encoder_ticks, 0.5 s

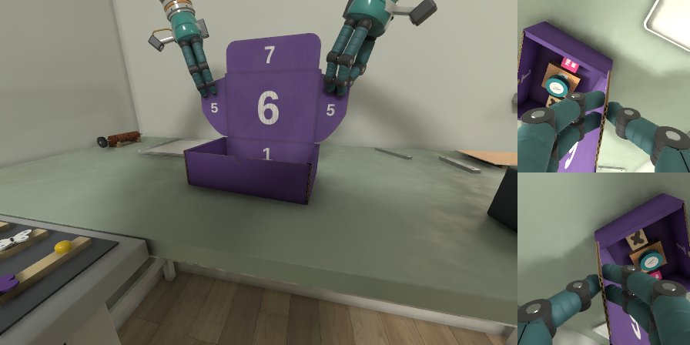R joints 120 42 -73 68 105 -81 -97, 610 1 982, 7 30 -95, -87 48 9, 0, tips 0 -9 145, 12 5 145, -12 7 146. L joints 101 64 -49 62 99 -100 -132, 627 285 981, 3 -31 -95, 92 39 -10, 0, tips 0 8 145, 12 -6 146, -12 -8 147. Torso joints 396. Base. Head 17 21. Camera 186 27 962, 90 27 -35, 29 -96 0
3413,2522,1221,2822,3242,1122,950,0,0,-9,145,12,5,145,-12,7,146,3202,2778,1489,2755,3169,911,545,0,0,8,145,12,-6,146,-12,-8,147,396,0,0,2048,2242,2282

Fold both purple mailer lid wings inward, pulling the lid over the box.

3434,2513,1201,2858,3221,1126,1242,0,0,2,140,12,-1,142,-12,-5,141,3185,2806,1493,2858,3157,934,853,0,0,-4,139,12,1,142,-12,3,142,396,0,0,2048,2242,2282
